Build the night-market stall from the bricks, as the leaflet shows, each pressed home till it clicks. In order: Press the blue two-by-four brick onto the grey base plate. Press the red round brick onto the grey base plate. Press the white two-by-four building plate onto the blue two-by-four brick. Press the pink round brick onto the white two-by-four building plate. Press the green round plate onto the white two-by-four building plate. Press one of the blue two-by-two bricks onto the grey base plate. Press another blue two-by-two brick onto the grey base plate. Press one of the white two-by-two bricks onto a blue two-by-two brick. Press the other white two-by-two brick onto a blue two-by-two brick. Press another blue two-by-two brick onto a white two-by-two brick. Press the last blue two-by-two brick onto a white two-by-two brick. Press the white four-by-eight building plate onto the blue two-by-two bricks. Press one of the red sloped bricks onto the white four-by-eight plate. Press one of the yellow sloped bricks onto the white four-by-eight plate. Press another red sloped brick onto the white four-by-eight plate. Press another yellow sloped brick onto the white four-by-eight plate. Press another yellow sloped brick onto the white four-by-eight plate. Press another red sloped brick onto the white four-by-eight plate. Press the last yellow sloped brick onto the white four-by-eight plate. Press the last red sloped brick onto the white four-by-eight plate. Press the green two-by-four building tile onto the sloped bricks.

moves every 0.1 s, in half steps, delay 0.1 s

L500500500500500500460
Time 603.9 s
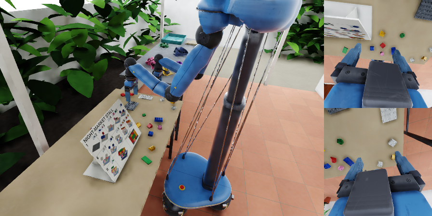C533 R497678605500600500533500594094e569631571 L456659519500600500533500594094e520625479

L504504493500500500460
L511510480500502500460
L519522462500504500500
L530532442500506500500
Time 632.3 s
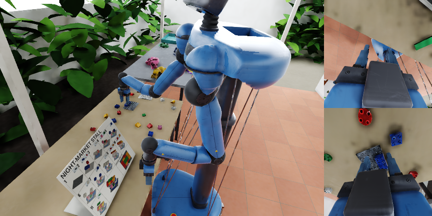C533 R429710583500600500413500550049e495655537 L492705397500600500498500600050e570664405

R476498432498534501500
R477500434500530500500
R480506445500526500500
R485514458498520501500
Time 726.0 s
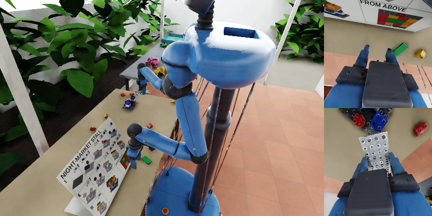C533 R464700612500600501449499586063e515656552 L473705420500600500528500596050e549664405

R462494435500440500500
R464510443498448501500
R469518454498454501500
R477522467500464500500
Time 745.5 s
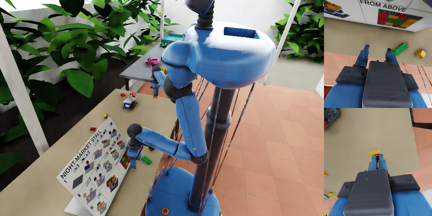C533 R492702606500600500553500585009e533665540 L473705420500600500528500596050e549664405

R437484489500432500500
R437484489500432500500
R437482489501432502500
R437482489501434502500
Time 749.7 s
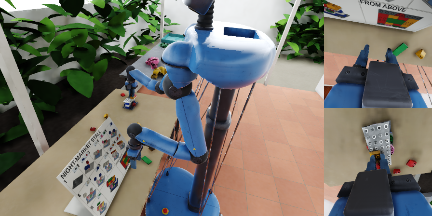C533 R443701598499600500405499530016e505652549 L473705420500600500528500596050e549664405

R517474510500508500500
R544478526498520501500
R573488541498530499500
R587498550499534498500
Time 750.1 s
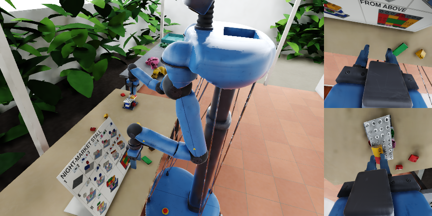C533 R448697601499600500407499538016e508653550 L473705420500600500528500596050e549664405

R590506553500536500500
R590510553500538500500
R588514553499538498500
R587516556501538498500
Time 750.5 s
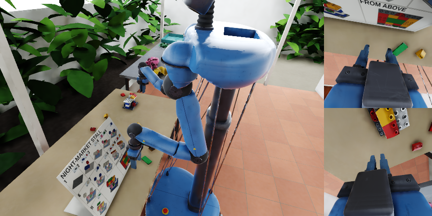C533 R467698613499600499421500562016e517656552 L473705420500600500528500596050e549664405

R587518558502538499500
R586520560500536500500
R584522561500536500500
R580524560502536499500
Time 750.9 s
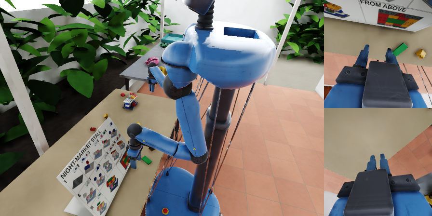C533 R487702626499600499443500582016e525657557 L473705420500600500528500596050e549664405

R574522555501534498500
R562518546499528498500
R549514537500522500500
R531508525502514499500
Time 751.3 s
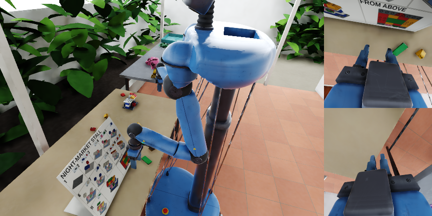C533 R503707638500600499465501594016e530654563 L473705420500600500528500596050e549664405

R518506514502508499500
R508502506
R502500501500502500500
hold
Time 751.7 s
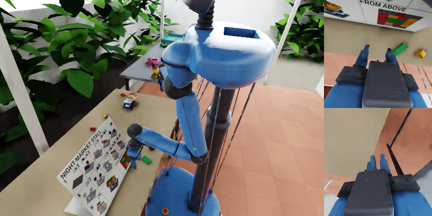C533 R508709642500600500472500596016e532653566 L473705420500600500528500596050e549664405

R500498500
hold
hold
B499499502
B497496508
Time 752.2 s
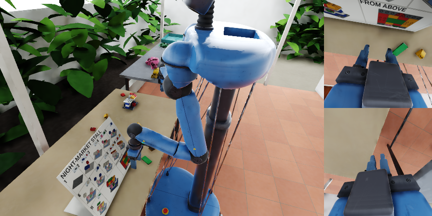C533 R508709642500600500473500596016e532653566 L473705420500600500528500596050e549664405

B494491516
B491485525
B488481534
B486477542
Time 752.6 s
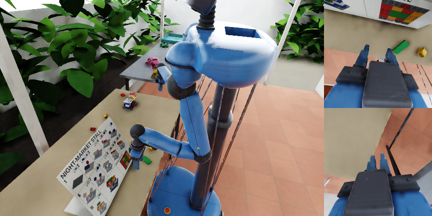C533 R502708642500600500468500595016e530653568 L478705419500600500523500597050e555664408

B484473549
B482469555
B480466560
B479464565
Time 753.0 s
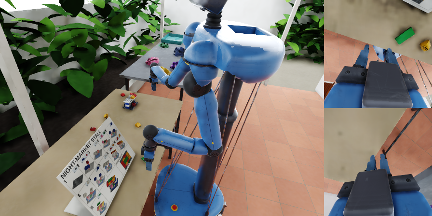C533 R485709643500600500454500589016e524653573 L495705419500600500508500600050e573664419

B479462568
B478460571
B477459572
B477459572
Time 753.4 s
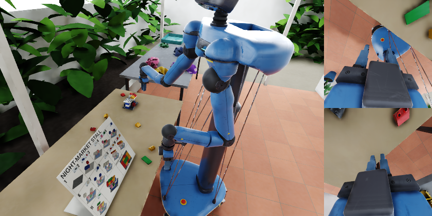C533 R465709640500600500439500579016e513653579 L514705421500600500490500600050e594664438

B477460571
B478461569
B479463565
B480466562
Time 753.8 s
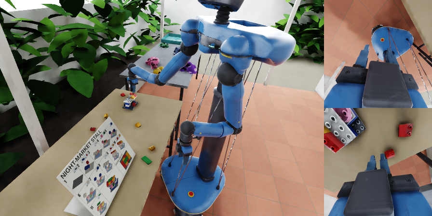C533 R438709630500600500421500562016e502653582 L540705431500600500466500594050e611664463

B482469556
B484472550
B486476543
B488481535
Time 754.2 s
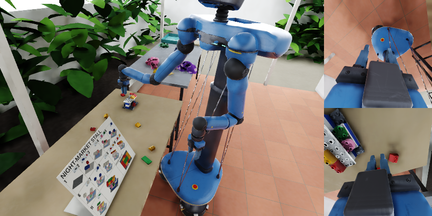C533 R422709621500600500413500549016e492653583 L555705440500600500452500587050e620664485

B490485527
B493490519
B497495510
hold
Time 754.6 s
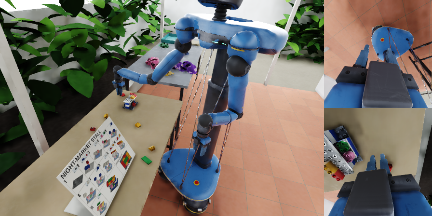C533 R413709613500600499408500539016e487653583 L564705447500600500443500582050e624664496

hold
hold
hold
hold
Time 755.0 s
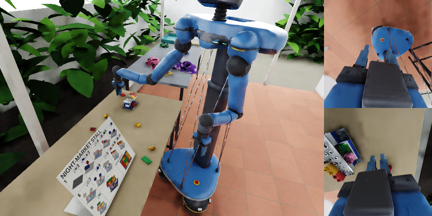C533 R412709612500600500408500539016e487653583 L564705447500600500442500582050e624664497

R502500516500506500500
R502498532500512500500
R503498553500518500500
R506500569500524500500
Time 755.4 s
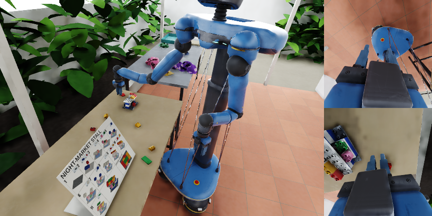C533 R413709616500600500410500543016e486652585 L564705447500600500442500582050e624664497

R506500577500528500500
R505504575500528500500
R504512563500524500500
R503516545502516499500
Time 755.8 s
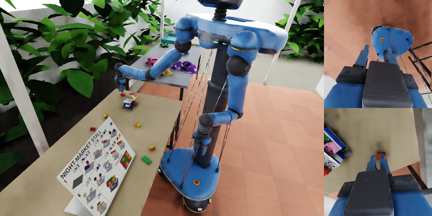C533 R414709632500600499420501560016e483647593 L564705447500600500442500582050e624664497

R502516524502508499500
R502514508
R501508502
R500502500501500502500
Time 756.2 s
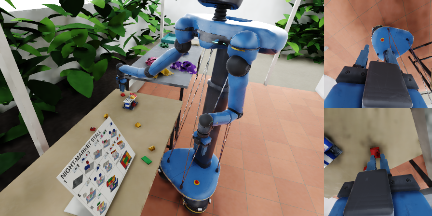C533 R414713638500600500425501566016e482644597 L564705447500600500442500582050e624664497

hold
hold
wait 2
R498498499
hold
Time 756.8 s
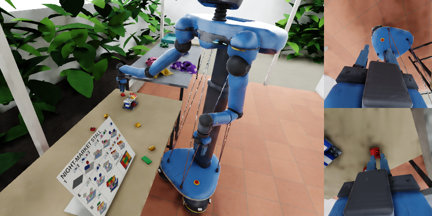C533 R414713638500600500425500566016e482644597 L564705447500600500442500582050e624664497

hold
hold
R501510498500502500500
R503520497
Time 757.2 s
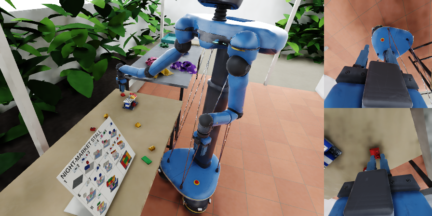C533 R414713638500600500425500566016e482644597 L564705447500600500442500582050e624664497

R501522498
R500516500
R500512500
R502510499
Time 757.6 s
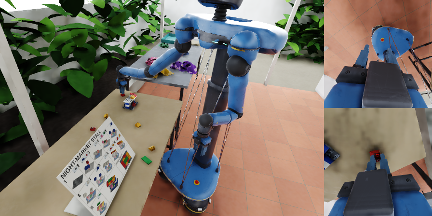C533 R414718638500600500426500567016e481643597 L564705447500600500442500582050e624664497

R500506500
hold
hold
R502500499500500500484
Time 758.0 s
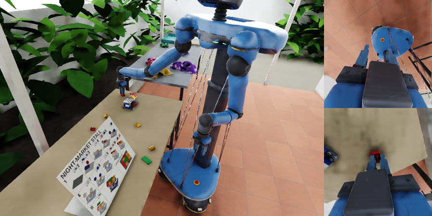C533 R414719638500600500426500567016e481643597 L564705447500600500442500582050e624664497

hold
hold
hold
hold
